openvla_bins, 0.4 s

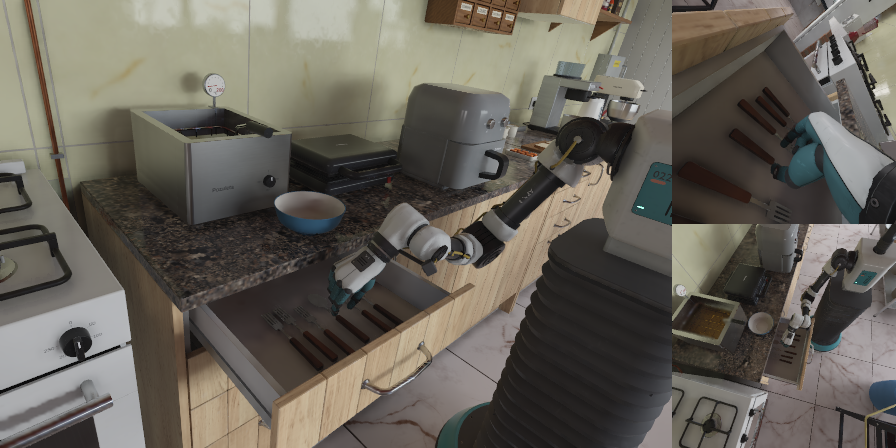R 17 179 873, -30 78 56, -74 18 -65, 16, tips 15 26 125, 15 70 126, 6 44 75, -10 40 66, -21 39 60. Camera 577, 11 -90 -43

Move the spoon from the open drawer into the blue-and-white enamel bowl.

128 131 129 128 128 128 43 128 128 128 128 128 128 128 128 128 128 128 128 128 128 128
